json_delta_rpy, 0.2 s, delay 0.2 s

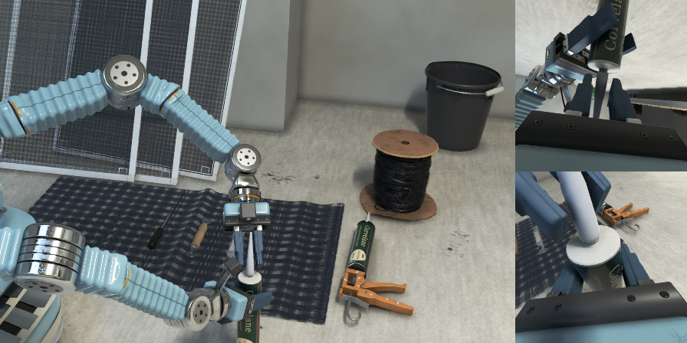R 674 194 164, 44 83 -35, 88 -47 0, 53. L 664 187 248, 23 -75 -62, 95 30 0, 28. Camera 892 -1089 1119, -15 88 -45, 98 18 3

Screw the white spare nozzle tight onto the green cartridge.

{"right": {"grip": 0.52}, "left": {"position": {"x": 0.0, "y": -2.0, "z": 1.1}, "rotation": {"roll": 11.7, "pitch": 4.5, "yaw": 3.0}}}
